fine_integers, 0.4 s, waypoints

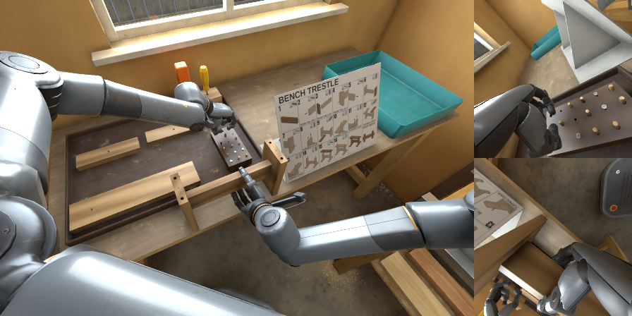R 442 99 945, 74 67 -1, 0 -1 -100, 63, tips 17 5 124, 27 85 125, 6 85 124, -16 85 121. L 650 229 910, 2 1 -100, -84 54 -1, 7, tips 17 -29 108, 25 -63 109, 6 -44 75, -13 -40 67. Base. Camera 120 21 1499, 57 17 -80, 29 -96 0
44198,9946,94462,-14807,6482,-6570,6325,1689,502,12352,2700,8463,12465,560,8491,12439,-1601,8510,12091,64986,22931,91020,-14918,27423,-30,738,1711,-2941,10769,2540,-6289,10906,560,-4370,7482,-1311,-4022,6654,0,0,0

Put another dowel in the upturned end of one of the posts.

44115,9840,93894,-14840,6561,-6525,4840,2137,5607,11055,2800,6113,12163,360,7092,12240,-2001,7911,12085,65006,22721,90456,-14866,27582,-145,718,1695,-2912,10729,2493,-6308,10913,560,-4371,7414,-1312,-4022,6665,0,2,1
